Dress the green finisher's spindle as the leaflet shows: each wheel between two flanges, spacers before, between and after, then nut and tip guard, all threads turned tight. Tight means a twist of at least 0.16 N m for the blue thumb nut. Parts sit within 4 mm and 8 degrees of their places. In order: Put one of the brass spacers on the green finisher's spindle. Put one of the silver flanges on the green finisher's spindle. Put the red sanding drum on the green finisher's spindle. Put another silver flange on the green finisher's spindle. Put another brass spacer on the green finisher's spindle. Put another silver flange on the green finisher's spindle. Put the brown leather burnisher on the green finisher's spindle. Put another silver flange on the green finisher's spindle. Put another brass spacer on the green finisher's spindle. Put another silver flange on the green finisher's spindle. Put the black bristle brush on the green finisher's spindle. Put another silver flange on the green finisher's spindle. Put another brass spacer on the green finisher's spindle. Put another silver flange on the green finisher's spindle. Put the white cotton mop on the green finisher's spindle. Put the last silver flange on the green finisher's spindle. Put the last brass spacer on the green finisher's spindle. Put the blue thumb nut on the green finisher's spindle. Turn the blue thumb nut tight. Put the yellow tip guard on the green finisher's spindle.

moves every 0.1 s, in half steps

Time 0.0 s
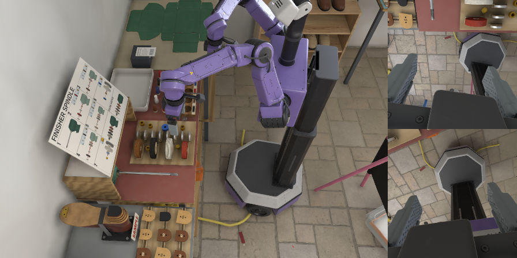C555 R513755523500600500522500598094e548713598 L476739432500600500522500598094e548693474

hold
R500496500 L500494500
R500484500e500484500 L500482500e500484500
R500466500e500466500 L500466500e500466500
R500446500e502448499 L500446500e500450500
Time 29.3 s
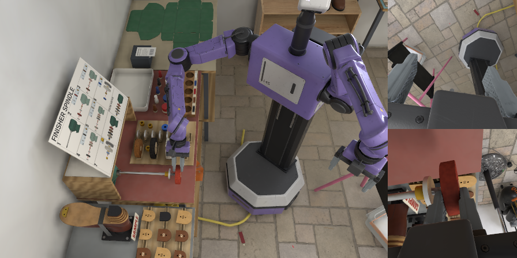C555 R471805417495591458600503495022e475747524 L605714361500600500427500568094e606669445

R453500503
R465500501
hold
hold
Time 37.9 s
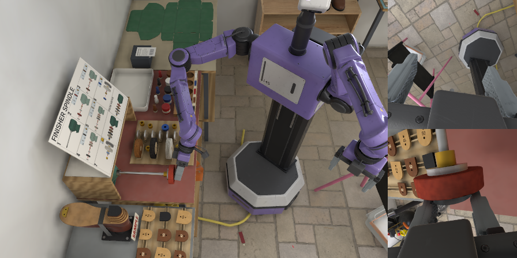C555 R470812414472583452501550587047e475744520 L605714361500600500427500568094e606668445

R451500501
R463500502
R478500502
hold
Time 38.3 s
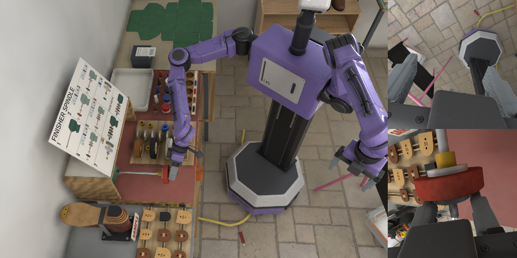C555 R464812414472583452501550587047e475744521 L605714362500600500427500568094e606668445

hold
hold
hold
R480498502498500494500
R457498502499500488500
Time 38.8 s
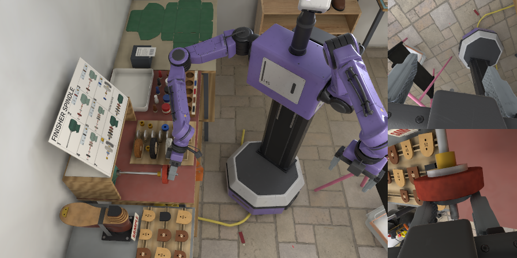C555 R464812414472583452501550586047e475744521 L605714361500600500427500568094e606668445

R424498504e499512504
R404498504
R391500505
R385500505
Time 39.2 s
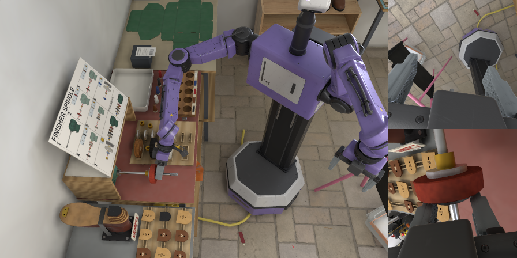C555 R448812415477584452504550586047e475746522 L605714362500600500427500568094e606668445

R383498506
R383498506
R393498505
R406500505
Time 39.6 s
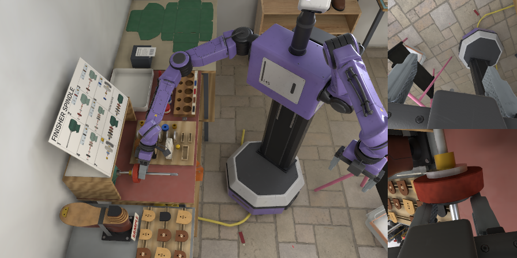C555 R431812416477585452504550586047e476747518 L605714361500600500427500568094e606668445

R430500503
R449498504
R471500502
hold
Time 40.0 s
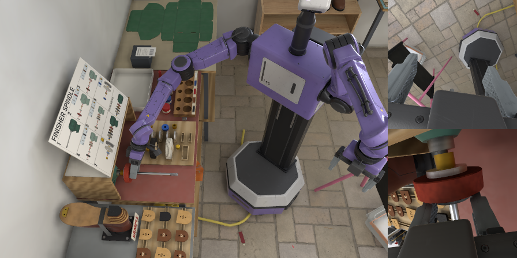C555 R423812416476584452504551586047e478748513 L605714361500600500427500568094e606668445

hold
hold
hold
R498500501500500500510
hold
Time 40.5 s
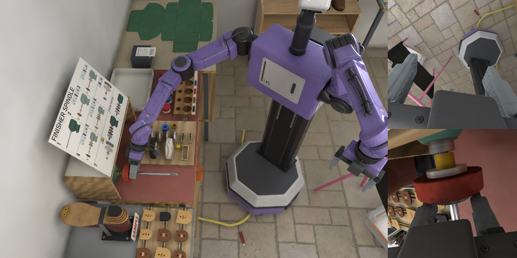C555 R422812416476584452504551586047e478748513 L605714361500600500427500568094e606668445

hold
hold
R502496501
R511478511
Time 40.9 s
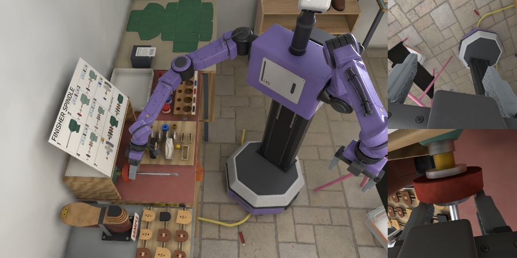C555 R422812416476584452504551586057e478748513 L605714361500600500427500568094e606668445

R524458527501500498500
R542442555508498492500
R558440581516496483500
R567456606523494479500
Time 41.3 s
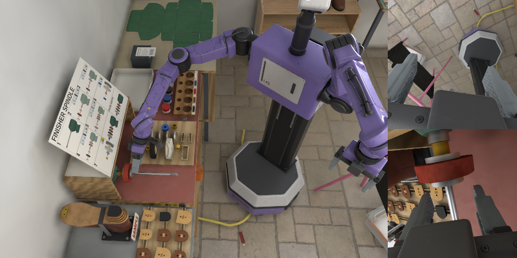C555 R427805423479586454505548588057e474743523 L605714361500600500427500568094e606668445

R569476622525494477474
R568498633526494474500e489478601
R565510636526494474500e497492602
R565516637526494474500e503496599
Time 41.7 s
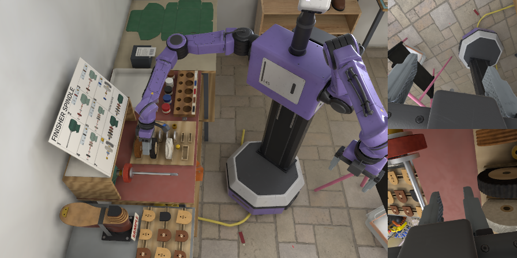C555 R437802439489592463507537592031e472738539 L605714361500600500427500568094e606669445

R563516638524494475500e505490594
R563520638524494475500e511488590
R563522638524494475500e516496587
R565528636526494474500e519500582
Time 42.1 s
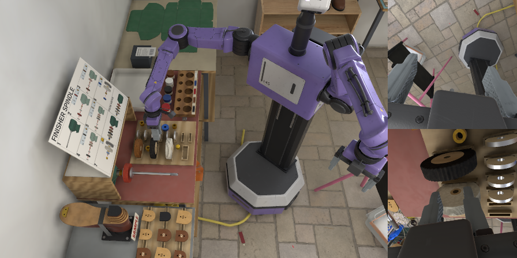C555 R446805461502597475508525597031e474737554 L605714362500600500427500568094e606669445

R562538634526492474500e521502575
R561550628526492474500
R557560623524492475500
R550562606523494477500
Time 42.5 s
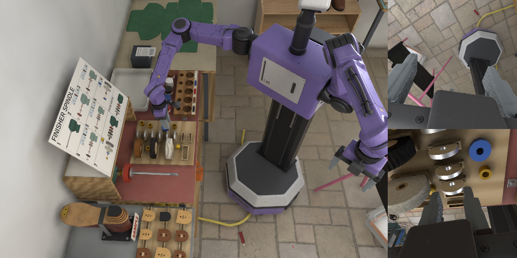C555 R457812483518598490507509599031e477737565 L605714362500600500427500568094e606668445

R541556586520496482500
R526540557
hold
hold
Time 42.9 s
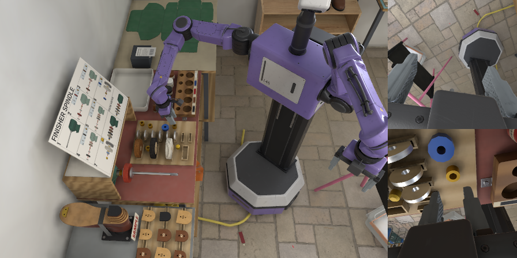C555 R462819494525597498506501600031e479738569 L605714362500600500427500568094e606668445

hold
hold
hold
R500516500
R500532500
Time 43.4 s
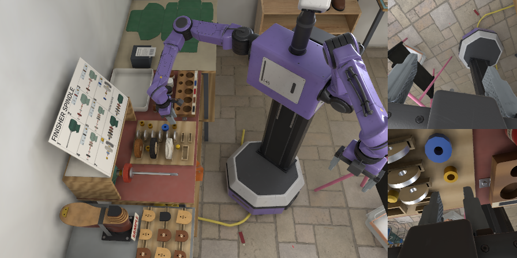C555 R463819495525597498505500600031e479738569 L605714362500600500427500568094e606668445

R500552500
R502562499
R500564500
R500556500500500500500
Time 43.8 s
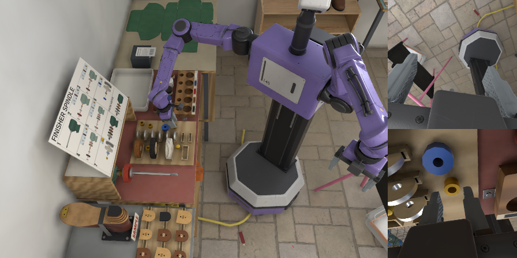C555 R463828495526597499505500600031e478740566 L605714362500600500427500568094e606668445

R500538500
hold
R500508500500500500500
R500502500500500500479
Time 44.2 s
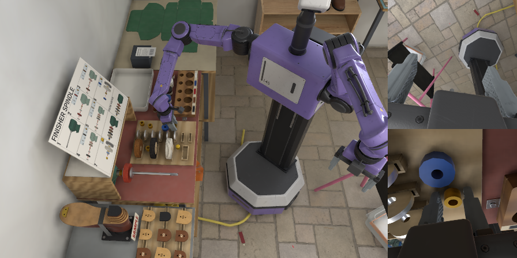C555 R463833495526597499505500600031e477742564 L605714362500600500427500568094e606668445

hold
hold
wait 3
R500474500
R499450498499500504500
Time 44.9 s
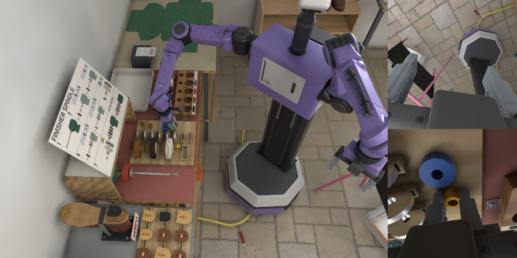C555 R463833495526597499505500600023e477742564 L605714362500600500427500568094e606668445

R501430487501500518500
R503428474501500533500
R509436456502500545500
R512446439502500551500
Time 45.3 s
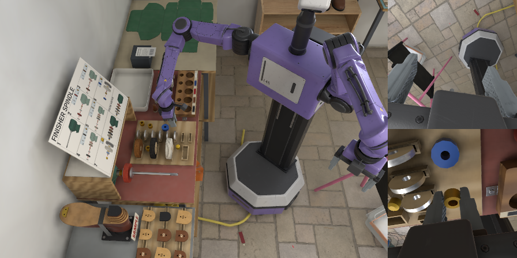C555 R463822492512599499505500600023e478738567 L605714362501600500427500568094e606668445

R520460422502500553500
R523468411502500553500
R527476403502500551500e474504408
R530478398502500551500
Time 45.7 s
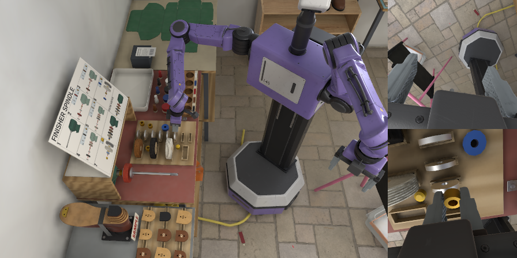C555 R466817479484599501505499600023e475737558 L605714362501600500427501568094e606668445

R531480396502500553500
R533480395501500554500
R533480393501498554500
R533480393501498554500
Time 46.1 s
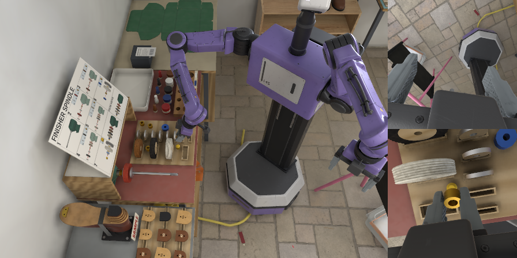C555 R470814462457590503506500600023e472737537 L605714362501600500427501568094e606669445

R535478395502498553500
R535476395502500553500
R535478395502500553500e559490340
R531478396501500554500
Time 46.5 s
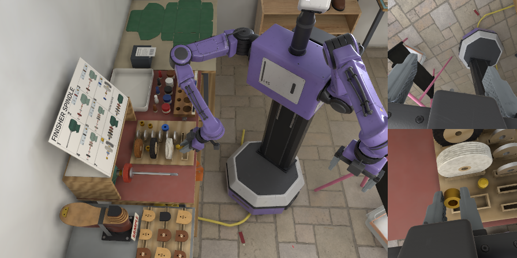C555 R475810446433574504506499600023e478734511 L605714361501600500427501568094e606669445

R529484396501498554500
R525488397501498554500
R517496398502498553500
R509502398502500551500
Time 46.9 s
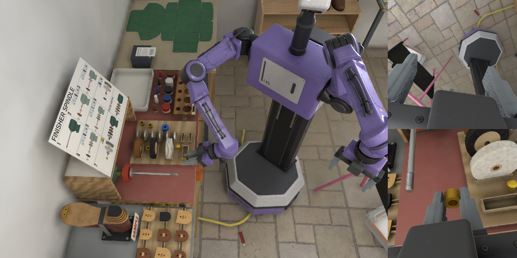C555 R479809429414551505506500600023e492735488 L605714361501600500427501568094e606668445

R502510404501500548500
R497514416502498543500
R496512443502498529500
R498506469500498516500
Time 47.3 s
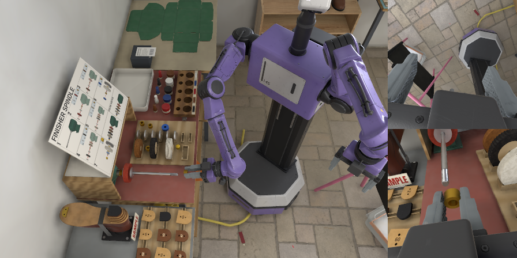C555 R479810415404528506506500600023e510744476 L605715361501600500427500568094e606668445

hold
hold
hold
R498502501
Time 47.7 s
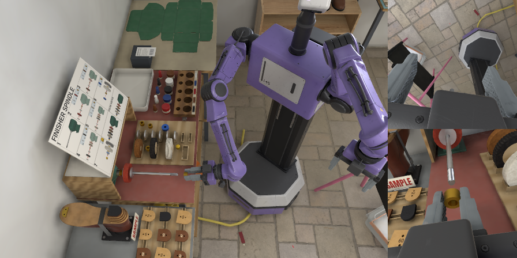C555 R479810414404526505505500600023e512745475 L605714362500600500427500568094e606668445

hold
R488500501501500502500
R472500504501500504500
R459500503
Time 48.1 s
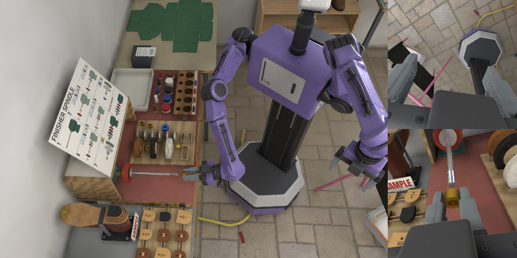C555 R476811414403525505506500600023e511746475 L605714361500600500427500568094e606668445

R455500504501500504500
R455502502
R453502503
R451502501
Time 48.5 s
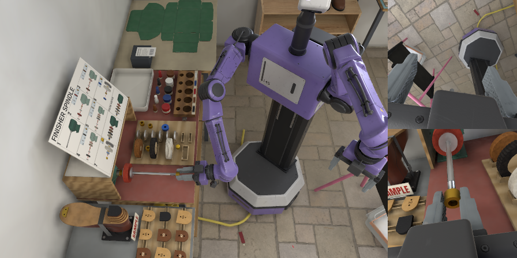C555 R469811415403523506506499600023e509747477 L605714361500600500427500568094e606668445

R449500502
R455500502
hold
hold
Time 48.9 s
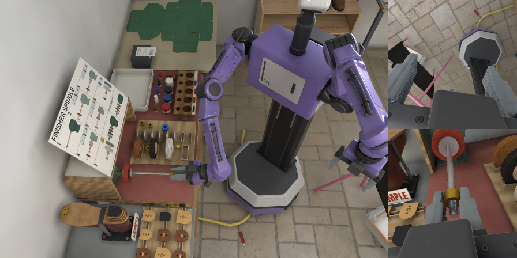C555 R463811415403524506506499600023e506747478 L605714362500600500427500568094e606668445

hold
R498502501
hold
hold
R498502501500500500510
